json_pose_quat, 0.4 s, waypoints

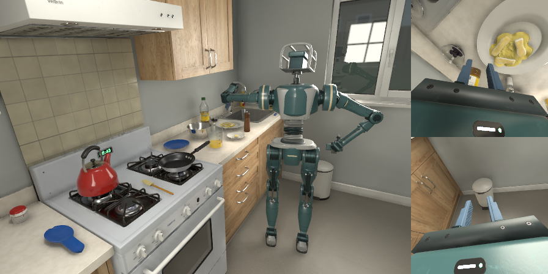R 242 -305 796, 91 -2 -42, -4 -100 -2, 34. L 432 600 1069, -3 33 -94, -85 -51 -15, 33. Base. Camera -1735 33 1574, 88 33 -33, 33 -94 -6
{"right": {"position": [0.242, -0.305, 0.796], "rotation": [0.001, 0.842, -0.022, 0.539], "gripper": 0.034}, "left": {"position": [0.432, 0.600, 1.069], "rotation": [0.139, -0.863, 0.476, 0.096], "gripper": 0.033}, "base": [0.000, 0.000, 0.000]}

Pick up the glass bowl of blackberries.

{"right": {"position": [0.242, -0.304, 0.796]}, "left": {"position": [0.446, 0.688, 0.990], "rotation": [0.265, -0.849, 0.435, 0.141], "gripper": 0.021}}
